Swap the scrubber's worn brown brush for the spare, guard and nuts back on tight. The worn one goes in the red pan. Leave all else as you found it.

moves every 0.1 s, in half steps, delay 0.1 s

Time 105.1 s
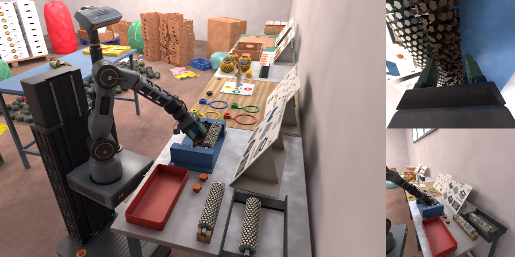C530 R509675531564575481428567521058e415588508

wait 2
R500500500500500500460
R500500500500500500460
R500500500500500500460
hold
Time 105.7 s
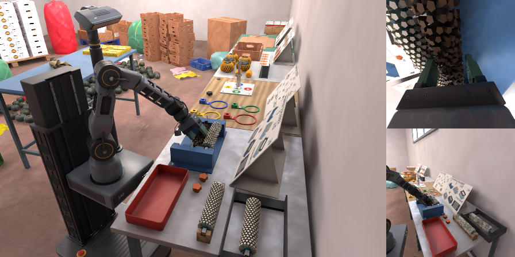C530 R510676531564575481429567521058e417588509

R500500500500500500460
R500500500500500500490
R500500500500500500490
R500500500500500500490
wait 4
R500482500
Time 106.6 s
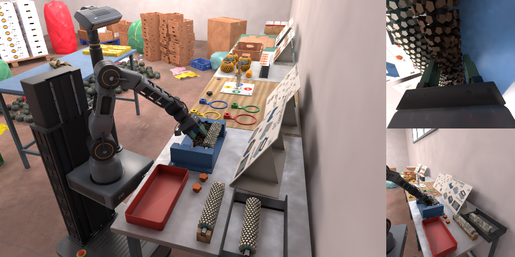C530 R510676531564575481429567521051e417588509

R500462500
R500444500
R500434500
R498432500
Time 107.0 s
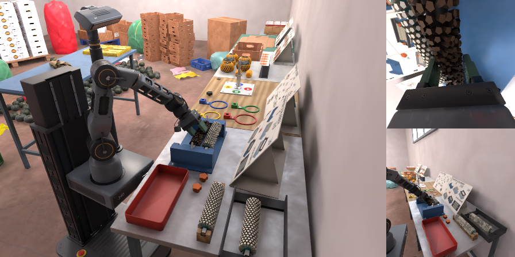C530 R510669531564575481429567521051e413587507

R498432498
R496436489500500502500
R488444472501500504500
R474464444503500505500
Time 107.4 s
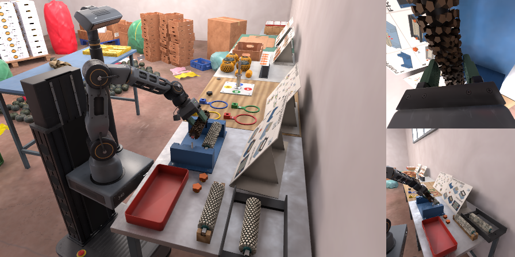C530 R509655530563575481428566521051e407586504

R463484420504500509500
R459496408502500512500
R458500405503500514500
R455502401503500514500
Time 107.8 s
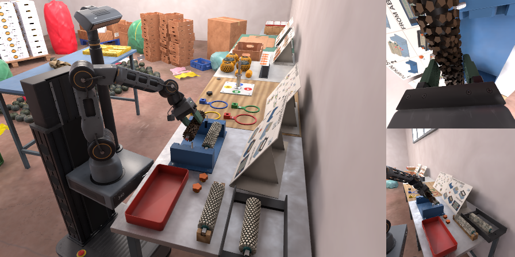C530 R502650515559579483424561522051e395586499

R455502401503502514500
R455504401503502514500
R455508401503500514500
R455510401502500512500
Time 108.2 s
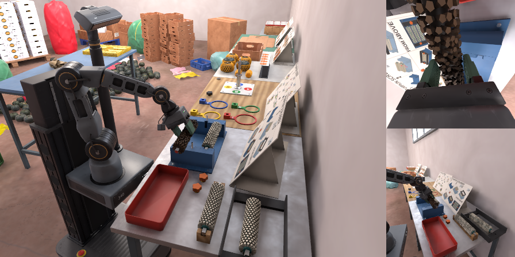C530 R493651493550585485418552524051e385587500

R457516401502502510500
R457520401502502510500
R457524403502502510500
R458528405502502508500
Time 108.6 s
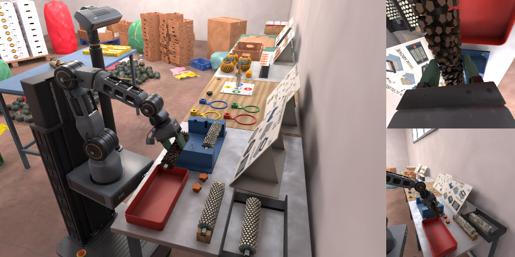C530 R483654471544589488415546526051e384587506

R458534407500502508500
R462546416500502508500
R469560429502502508500
R481578457502502508500
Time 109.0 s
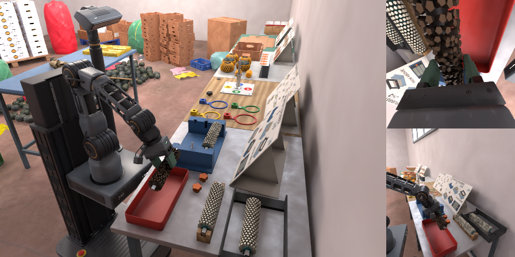C530 R474661452539591488413541527051e391586506

R490588482502502508500
R497574495
R498552498
R498534502
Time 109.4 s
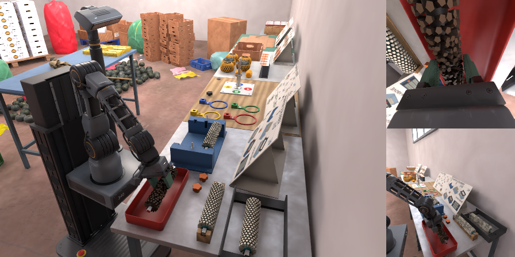C530 R472678445535593489411536529051e401586499

R500522502
R500512500
R498506500500498502500
hold
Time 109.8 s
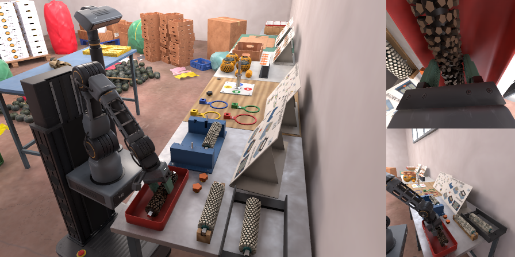C530 R472683446535593488411537528051e403586497

hold
R500498500500500500500
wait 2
R500500500
R500500500500500500510
R500500500500500500509
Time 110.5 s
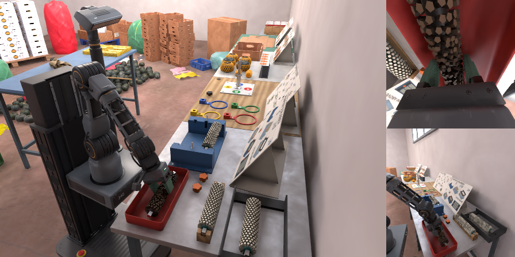C530 R472683446534593488411536528051e403586497

hold
hold
hold
hold
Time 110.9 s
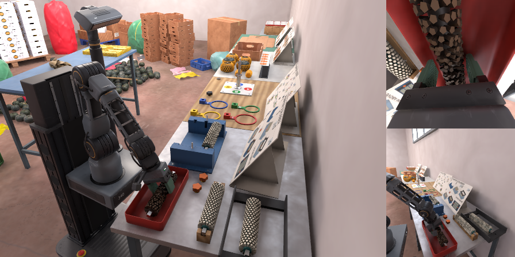C530 R472683446534593488411536528060e403586497

hold
hold
R494488501
R489474504502500502500
R487454505
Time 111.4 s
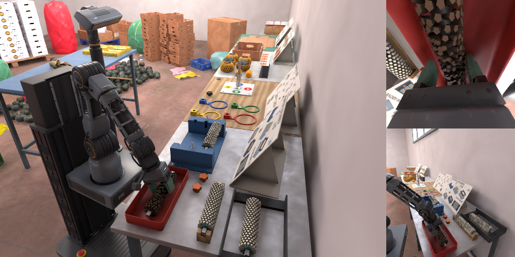C530 R471682446534593488411536528060e402586497

R490440502500500500500
R505440497500498498500
R528448488499500494500
R556466474495500487500
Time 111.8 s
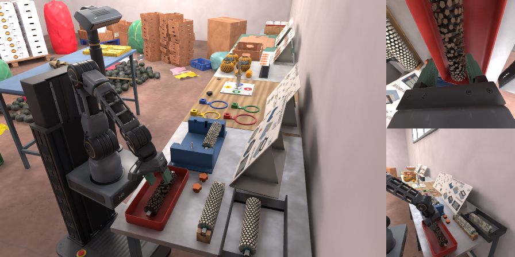C530 R470670446535593489411536528060e396586503

R577482466494498479500
R590494459493498475500
R593496456492498473500
R593498454492498473500
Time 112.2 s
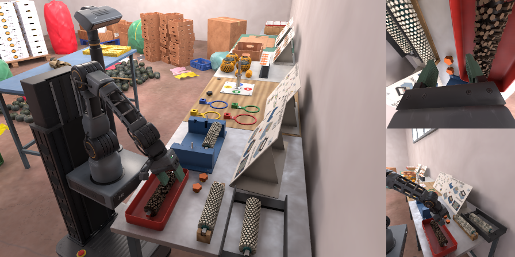C530 R485665439547587486417549526060e403586497

R589500457490500473500
R576512464492500479500
R560526473495500485500
R540530484
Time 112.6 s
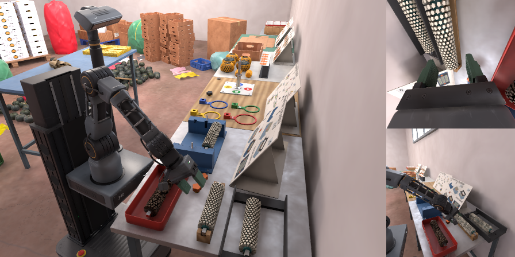C530 R504666430561577482426564522060e415588487

R521528492
R508516498
R502506500
hold
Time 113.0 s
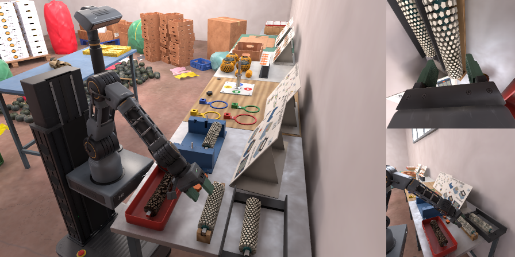C530 R509672428564575481429567521060e420590483

hold
hold
R511514496
R523528493
R527534492
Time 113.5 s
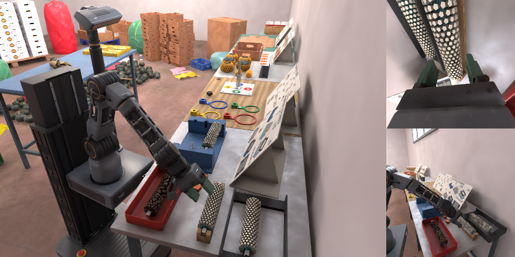C530 R510673428564574481429567522060e421591482

R527530492
R523528493
R517520494
R509510496
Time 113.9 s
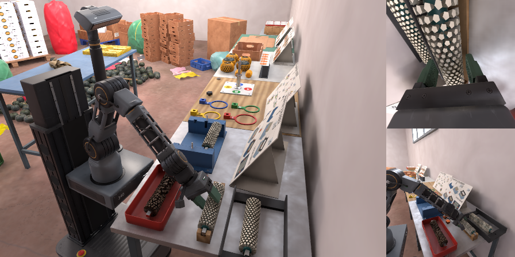C530 R516680426564575481428566521060e428594478

hold
hold
R498500500500500500460
R500500500500500500460
R500500500500502500460
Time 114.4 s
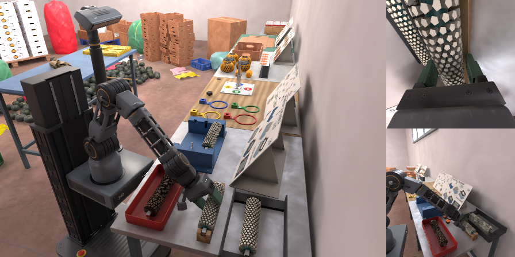C530 R517681426564575481428567521060e429595477

hold
R500500500500500500460
R500500500500500500490
R500500500500500500490
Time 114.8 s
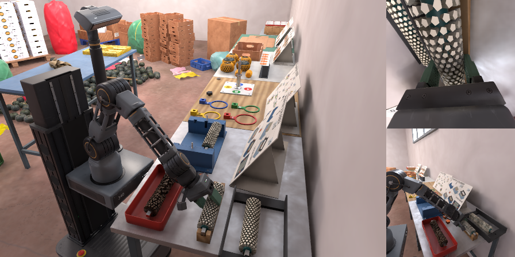C530 R517681426564575480429567522051e429595477

R500500500500500500490
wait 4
R500484500
R500464502
R498442509
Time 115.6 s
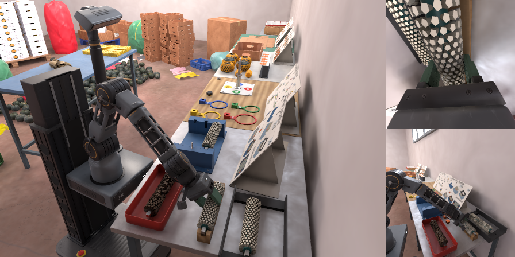C530 R517679426564575480429567522051e429595478

R497430517
R496416531
R497410546
R495418562
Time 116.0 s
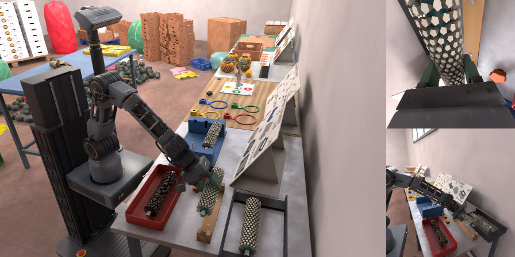C530 R517663431564574480429567522051e422591484

R493436577
R492460591498500500500
R492480602
R493494606
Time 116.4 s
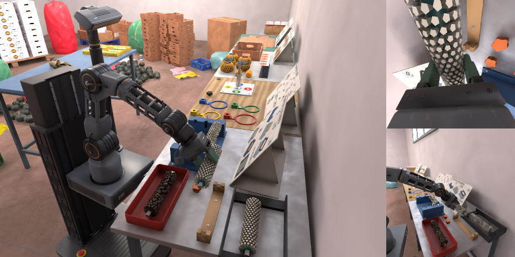C530 R515651449564574479429567521051e412587493

R493498606498498500500
R493500606
R493500606
R493500606500500500500
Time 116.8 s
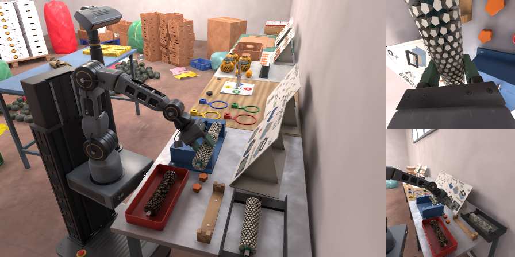C530 R514651472564574479429567520051e404586499

R491500606498500500500
R493500606
R493502606
R493502606500500502500
